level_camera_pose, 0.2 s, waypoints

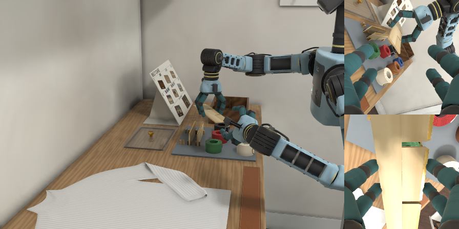R 153 452 1459, 0 100 -4, 96 1 27, 55, tips 19 -35 131, 19 36 131, -19 36 131, -19 -35 131. L 204 407 1194, -24 8 97, 48 -86 19, 68, tips 19 41 131, 19 -43 131, -19 -43 131, -19 44 131. Base. Camera 629, 0 30 95, 100 0 0
R538613615500600496596501527055t500500500i500500500m500500500r500500500 L551602548476508597548414519068t500500500i500500500m500500500r500500500 B500500500

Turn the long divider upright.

R534614605499600499595502530041t500508499i500487498m500487498r500513498 L550604551475507597539409517059t500495500i500505500m500505500r500495500
